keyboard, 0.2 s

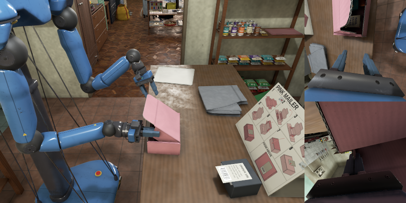R 8 649 706, 99 0 -16, 16 -7 98, 6. L -18 619 982, 40 90 -20, -88 43 20, 50. Base. Camera 1571, -1 56 83, 100 2 0

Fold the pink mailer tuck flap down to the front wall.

R> x6 L> a1 r12 s11 k17 e7 j1 z7
